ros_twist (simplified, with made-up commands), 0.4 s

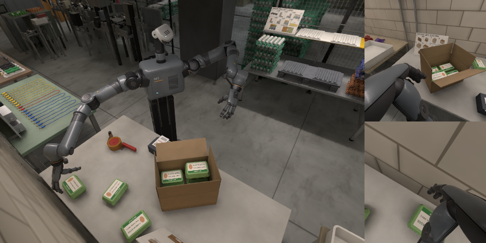R 431 -730 173, -4 40 -92, 46 -81 -37, 96, tips 16 -30 114, 31 122 112, 6 124 114, -20 123 111. L 478 227 410, -28 -47 -84, -94 32 13, 96, tips 17 13 122, 29 -105 124, 6 -107 125, -18 -107 121. Base. Camera 1227 -320 1154, -68 26 -68, 39 92 -4

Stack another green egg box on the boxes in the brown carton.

right_twist: {linear: {x: -0.129, y: -0.072, z: -0.051}, angular: {x: -0.41, y: 0.15, z: -0.01}}
right_gripper: {position: 0.096}
right_thumb: {thumb_x: 0.000, thumb_y: 0.000, thumb_z: 0.000}
right_index: {index_x: 0.000, index_y: 0.000, index_z: 0.000}
right_middle: {middle_x: 0.000, middle_y: 0.000, middle_z: 0.000}
right_ring: {ring_x: 0.000, ring_y: 0.000, ring_z: 0.000}
left_twist: {linear: {x: 0.000, y: 0.000, z: 0.000}, angular: {x: 0.00, y: 0.00, z: 0.00}}
left_gripper: {position: 0.096}
left_thumb: {thumb_x: 0.000, thumb_y: 0.000, thumb_z: 0.000}
left_index: {index_x: 0.000, index_y: 0.000, index_z: 0.000}
left_middle: {middle_x: 0.000, middle_y: 0.000, middle_z: 0.000}
left_ring: {ring_x: 0.000, ring_y: 0.000, ring_z: 0.000}
cmd_vel: {linear: {x: 0.000, y: 0.000}, angular: {z: 0.000}}
